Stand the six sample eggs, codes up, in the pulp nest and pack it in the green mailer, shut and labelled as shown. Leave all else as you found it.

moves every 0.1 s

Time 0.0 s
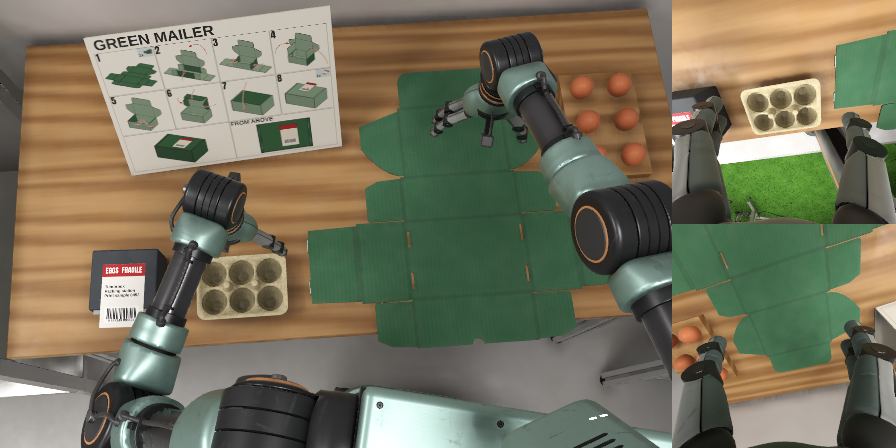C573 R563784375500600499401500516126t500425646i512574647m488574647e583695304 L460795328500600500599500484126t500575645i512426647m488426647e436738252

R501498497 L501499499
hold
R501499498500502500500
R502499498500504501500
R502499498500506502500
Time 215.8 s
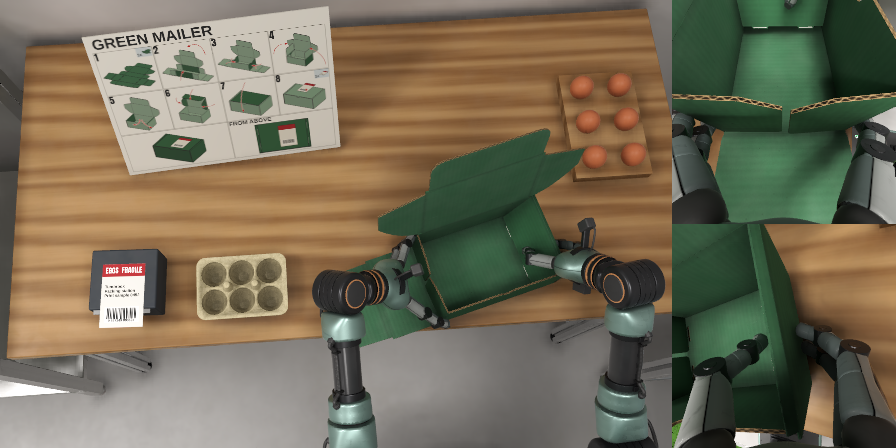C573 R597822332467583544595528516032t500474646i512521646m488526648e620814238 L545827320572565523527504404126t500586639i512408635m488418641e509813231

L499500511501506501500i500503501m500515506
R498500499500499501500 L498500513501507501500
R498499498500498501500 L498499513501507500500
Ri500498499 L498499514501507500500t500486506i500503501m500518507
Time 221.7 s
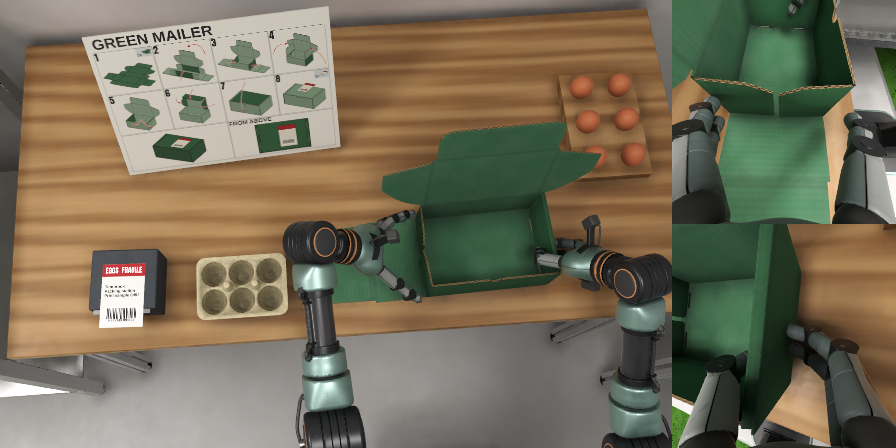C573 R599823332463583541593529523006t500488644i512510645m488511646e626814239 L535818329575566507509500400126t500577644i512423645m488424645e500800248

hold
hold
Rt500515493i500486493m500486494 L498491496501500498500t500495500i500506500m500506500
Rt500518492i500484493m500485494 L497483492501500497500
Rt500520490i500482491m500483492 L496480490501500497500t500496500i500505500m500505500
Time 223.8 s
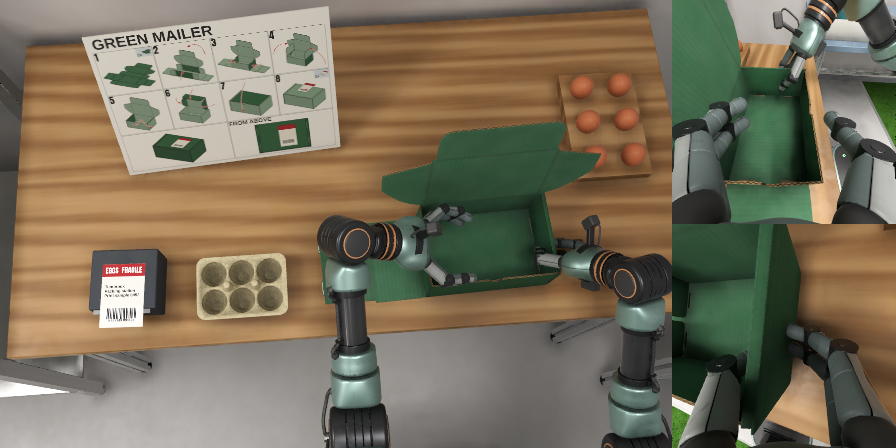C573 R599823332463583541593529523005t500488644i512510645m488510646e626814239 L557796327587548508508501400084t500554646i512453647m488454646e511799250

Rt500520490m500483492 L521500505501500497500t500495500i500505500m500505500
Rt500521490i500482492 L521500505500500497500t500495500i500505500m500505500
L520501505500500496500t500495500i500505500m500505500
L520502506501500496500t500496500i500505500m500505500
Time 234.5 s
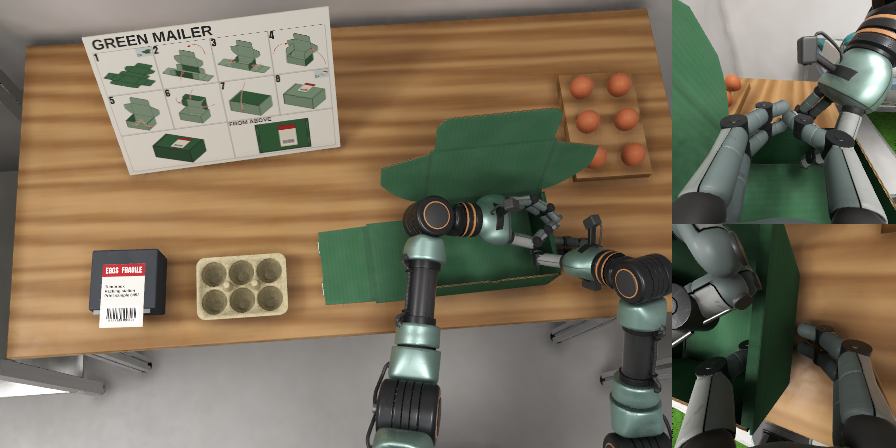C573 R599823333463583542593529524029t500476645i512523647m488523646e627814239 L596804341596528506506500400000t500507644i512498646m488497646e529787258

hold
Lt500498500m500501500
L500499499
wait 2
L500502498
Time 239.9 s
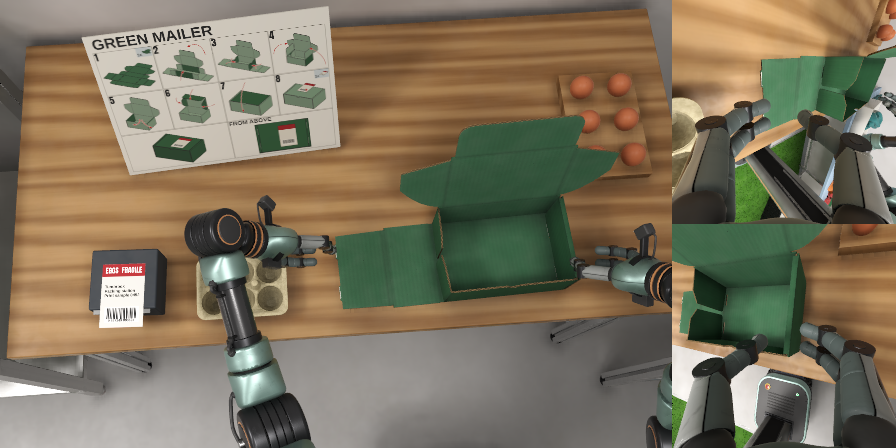C573 R610799321463583542593529524035t500473645i512526647m488526646e643810245 L494810328566574506574433506030t500524646i512477646m488477646e477787251

hold
B499496501
B497484502
B495467504
B494455506
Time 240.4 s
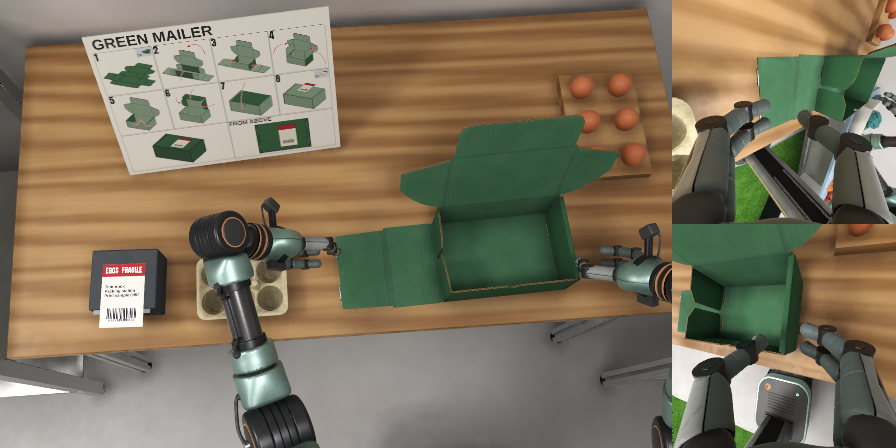C573 R614799321464583542593528524035t500473645i512526647m488526646e649810245 L497811327567574506574433507030t500524646i512477646m488477646e483787250

B493453506
B494460505
B496475503
L493501499500500499500
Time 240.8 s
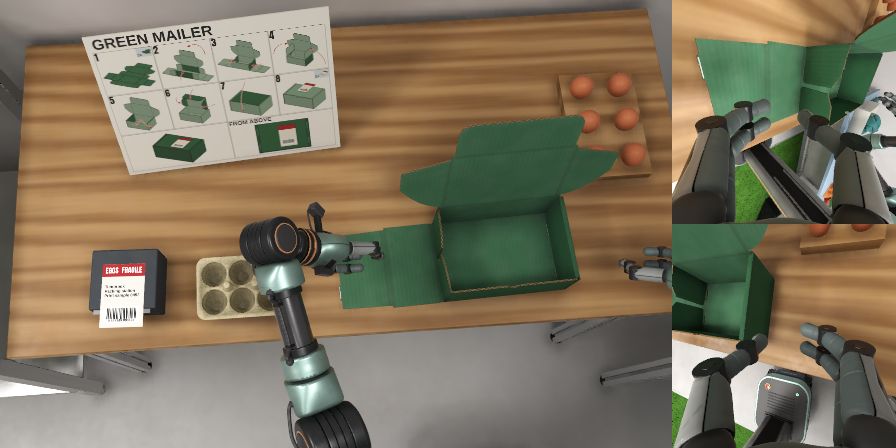C573 R632799321462583541592530526035t500473645i512526647m488526646e665810245 L515809325566575507575434508030t500524646i512477646m488477646e499787248

hold
hold
hold
hold
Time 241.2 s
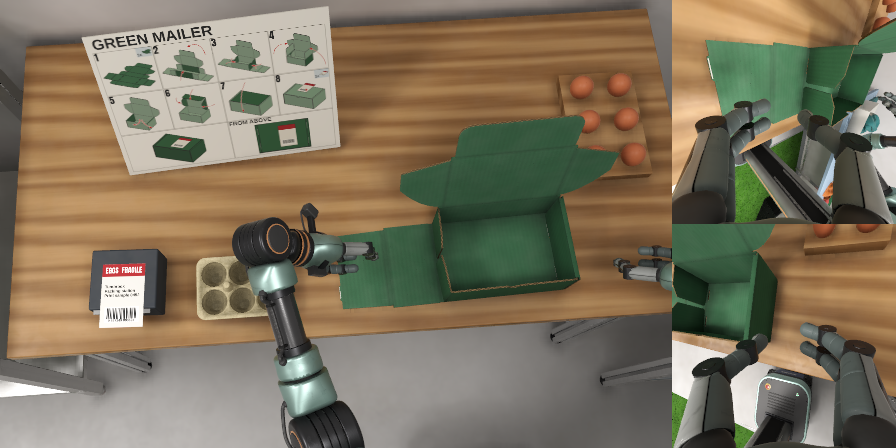C573 R629799321463583541592529526035t500473645i512526647m488526646e664810245 L512810325567574507574433508030t500524646i512477646m488477646e498786248

hold
hold
hold
hold
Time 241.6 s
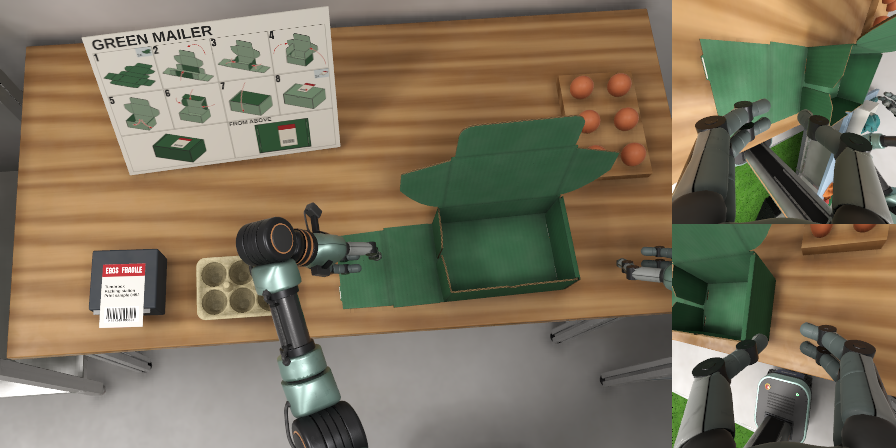C573 R630799321462583541592529526035t500473645i512526647m488526646e664810245 L513810325567574507574433508030t500524646i512477646m488477646e499786248

hold
R483499512501487498500t500503500i500496500m500497500
R464499524503474496500t500505500i500495500m500495500
R451499529504467495500i500495500
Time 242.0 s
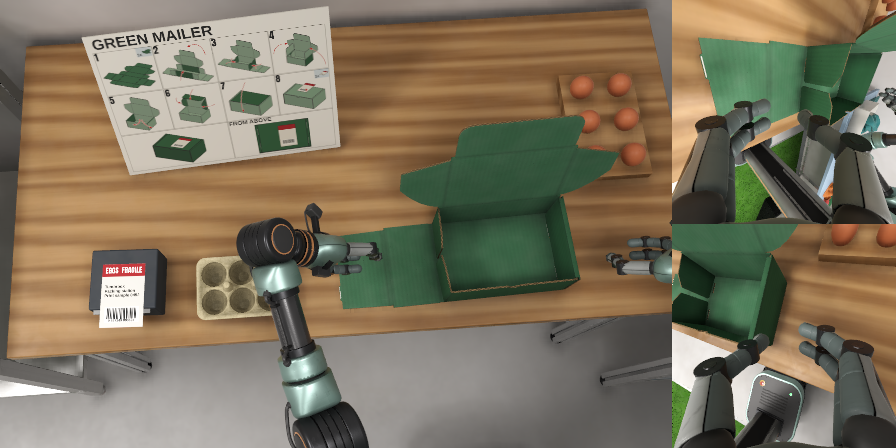C573 R623799326457583535587526542030t500476645i512523647m488524646e656807250 L514810325566574507574433508030t500524646i512477646m488477646e499786248

R450499524505468496500t500505500i500495500m500495500
R448498520506468497500t500505500i500495500m500495500
R449499516507468498500i500495500m500495500
R450503511508468499500t500504500i500495500m500495500
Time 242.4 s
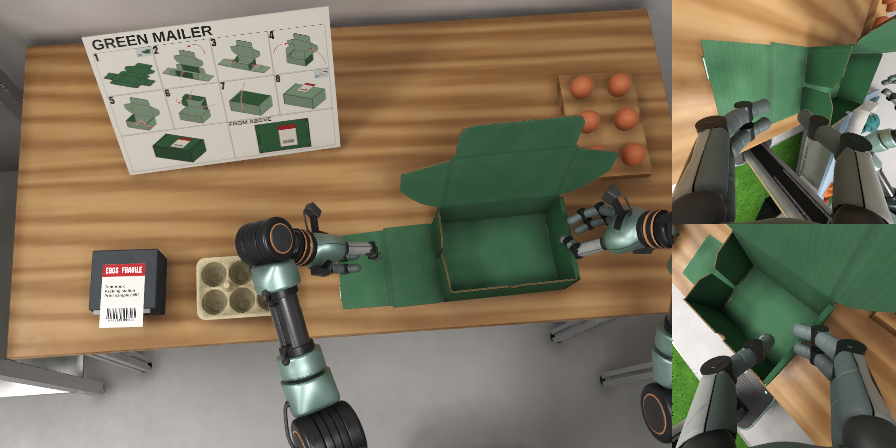C573 R604799334450584522564519575020t500481645i512518647m488519646e638798260 L513810325567574507574433508030t500524646i512477646m488477646e499787248

R451510506508468500500t500504500i500495500m500495500 L499501498500500501500
R455523499508468501500t500504500i500495500m500495500 L490510498500500504500
R464535492509468501500t500504500i500495500m500495500 L480519497499500507500
R473543484509468502500t500504500i500494500m500495500 L475524497499500509500
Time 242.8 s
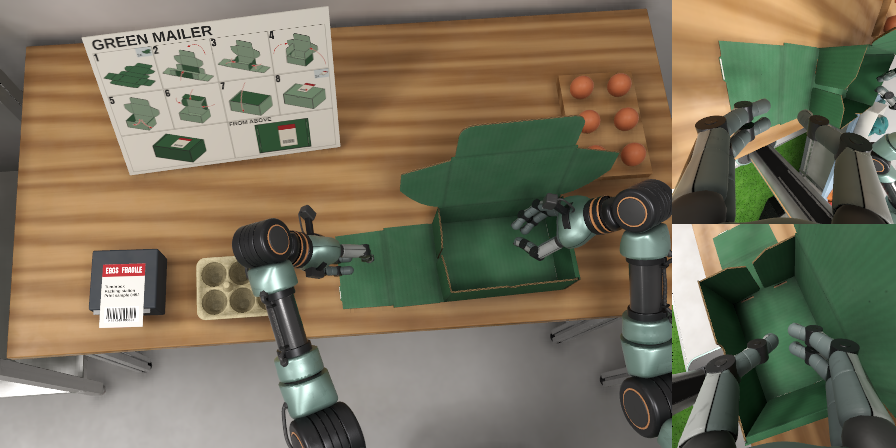C573 R582808335443582503518508598009t500486645i512512647m488512647e629793261 L509814325563578506577437508030t500524646i512477646m488477646e498786247

R482544481509471503500t500504500i500494500m500495500 L477523497499500509500
R491540486506481502500t500504500i500494500m500495500 L486515497499500506500
R498534494t500504500m500495500 L495504498500500503500
R501527499t500504500m500496500
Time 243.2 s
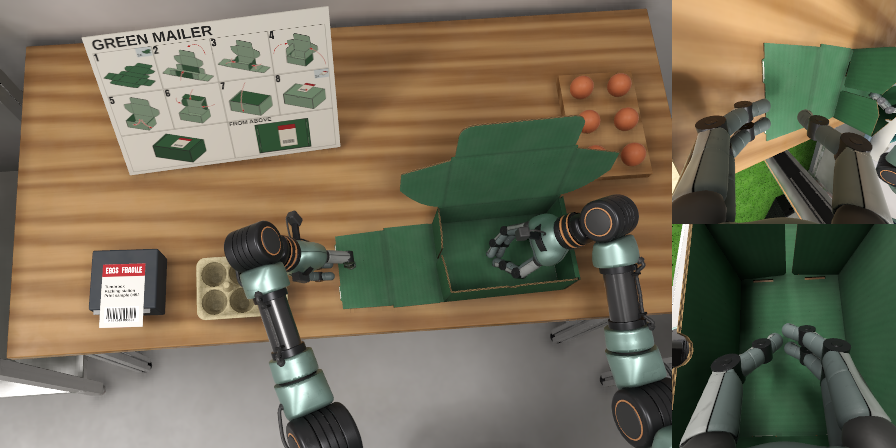C573 R577825329442581493489500599000t500491645i512505647m488507647e628796257 L502821324556583505582444508030t500524646i512477646m488477646e497786247

R502521499t500501500m500499500
R502512499t500506497i500494497m500496498
Rt500514493i500488494m500491496
R503511497t500521487i500482490m500485493
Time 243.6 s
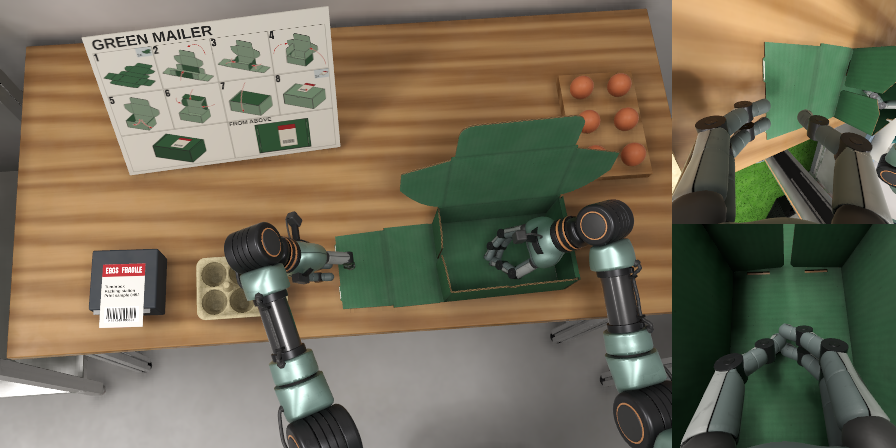C573 R576828330441581495489498599000t500495644i512502646m488503644e628797257 L502821324556583506582444508030t500524646i512477646m488477646e497786247

Rt500515492i500488494m500489496
Rt500507497i500493497m500494499
Rt500499500i500499500m500500502
Rt500497501i500501501m500502503 L502499500
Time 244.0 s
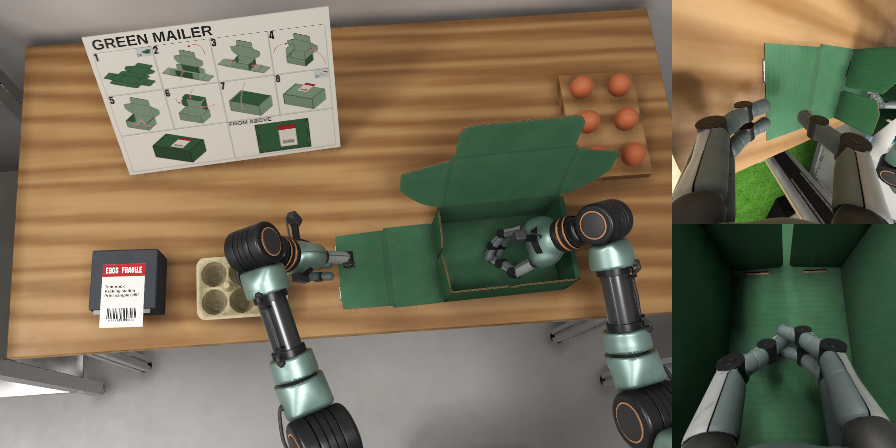C573 R576828330441581495489498599000t500496644i512501645m488502643e628797257 L502821324556583506582444508030t500524646i512477646m488477646e497786247

Ri500501500 L502499500
Rm500501502
hold
hold
L501504500
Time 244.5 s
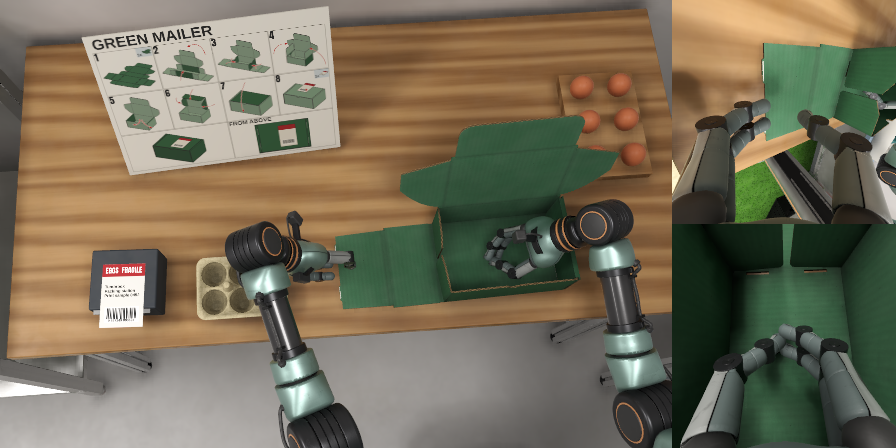C573 R576828330441581495489498599000t500494644i512503646m488502644e628797257 L502821324556583506582444508030t500524646i512477646m488477646e497786247

L502510501
L504516501
L506516500
Rt500501500i500499500 L507510500
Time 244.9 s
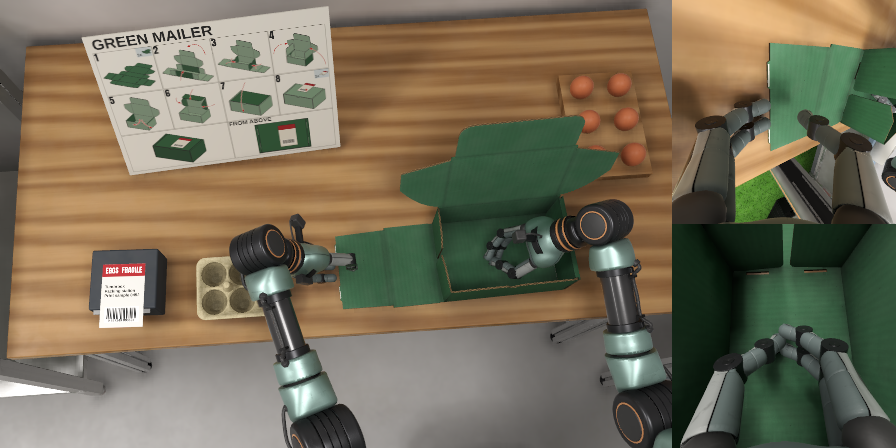C573 R576828330441581495489498599000t500494644i512503646m488502644e628797257 L503827324556583506582444508030t500524646i512477646m488477646e498787247

L509503500
L509499501
L509499501
L507500501
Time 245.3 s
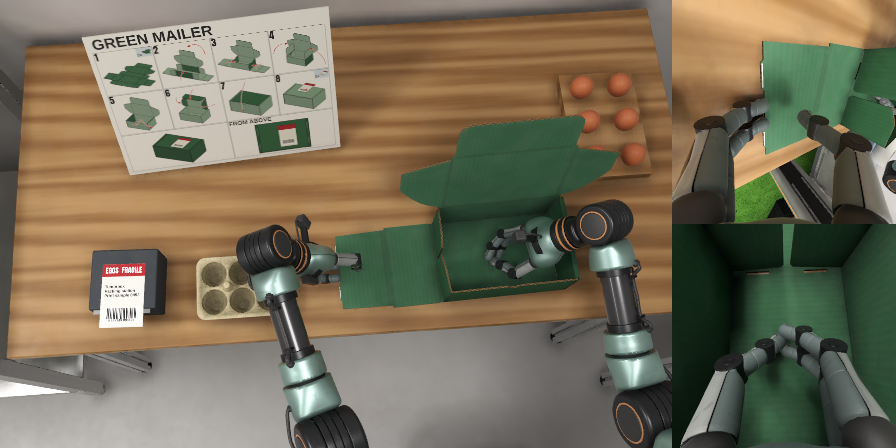C573 R576828330441581495489498599000t500494644i512502646m488503644e628797257 L505827325555583506583445509031t500524646i512476646m488476646e500788247

L506500500
Rm500500502 L506497500500500498500
L506493500500500497500i500503500
L505490500500500496500m500504500
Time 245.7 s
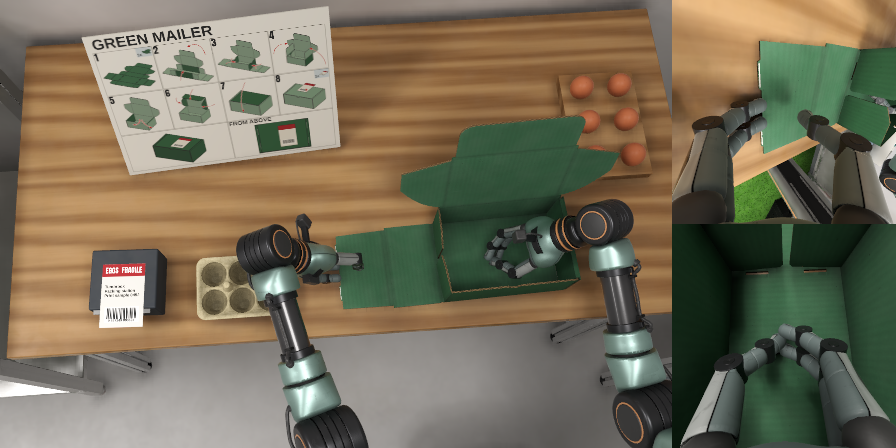C573 R577828330441581495489498599000t500494644i512502646m488502644e628797257 L506826325556582506582443509034t500524646i512473647m488473647e500789247

L505488501501501495500m500506500
L506487501501501493500i500507499m500507499
L507485501501500492500i500508499m500508499
L510484501501500494500i500509498m500509498
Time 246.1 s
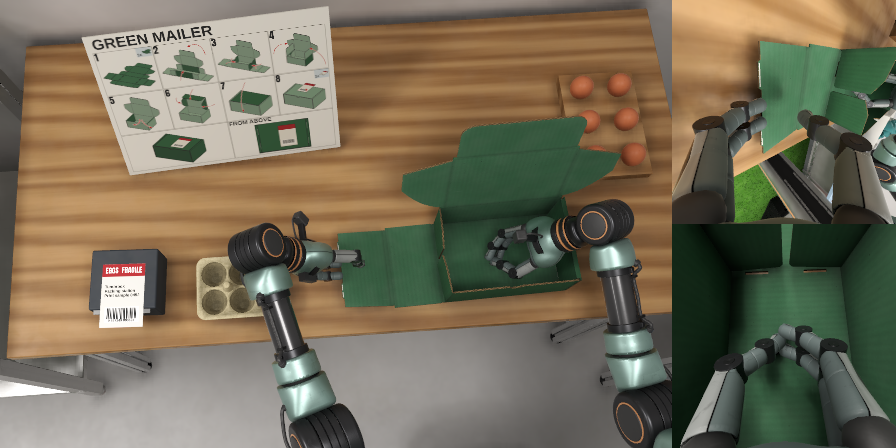C573 R577829330442581495489498599000t500494644i512502646m488501643e628797257 L507820325563578507577437508034t500524646i512473648m488473648e498787247

L513483501501500495500i500509498m500510498
L516482502i500509498m500510498
Rm500503503 L519482502500500496500i500509498m500510498
Rt500501500 L521483502501501495500
